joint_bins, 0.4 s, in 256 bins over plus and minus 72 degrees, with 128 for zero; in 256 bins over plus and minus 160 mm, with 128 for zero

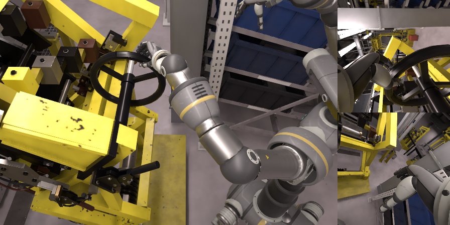R joints 142 10 -81 69 -80 106 -119, 432 31 1607, 0 0 -100, 100 0 0, 81, tips 13 -10 103, 18 89 104, 3 90 105, -11 90 102, -24 88 86. L joints -13 127 31 86 122 -36 -49, 590 377 1542, 70 34 -63, -58 78 -22, 20, tips 12 -23 104, 16 -54 105, 4 -56 106, -11 -56 102, -23 -52 92. Torso joints 366. Camera 8 786 2166, 46 -41 -79, -68 -73 -1

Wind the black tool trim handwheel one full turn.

128 128 128 128 128 128 128 255 128 128 128 128 128 128 128 128 128 128 128 128 128 128 128 150 139 93 160 78 164 169 15 128 128 128 128 128 128 128 128 128 128 128 128 128 128 128 128
